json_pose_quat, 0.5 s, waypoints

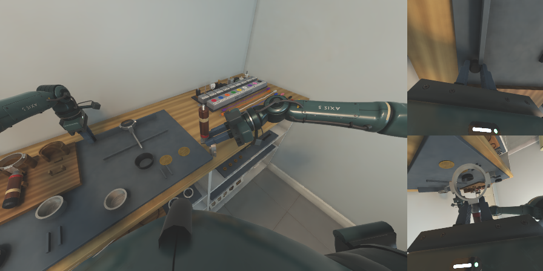R 402 -69 152, -1 90 -43, -100 -1 0, 20. L 595 419 30, 0 0 -100, -94 -34 -1, 25. Base. Camera 111 -12 455, 71 -10 -70, -14 -99 0
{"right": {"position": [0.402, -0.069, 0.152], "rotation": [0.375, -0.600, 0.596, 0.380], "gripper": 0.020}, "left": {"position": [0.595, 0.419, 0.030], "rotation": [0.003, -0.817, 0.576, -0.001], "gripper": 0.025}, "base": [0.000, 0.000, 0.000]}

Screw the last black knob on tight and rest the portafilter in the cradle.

{"right": {"position": [0.401, -0.069, 0.153], "gripper": 0.000}, "left": {"position": [0.559, 0.356, 0.100], "rotation": [-0.003, -0.861, 0.508, -0.003], "gripper": 0.000}}
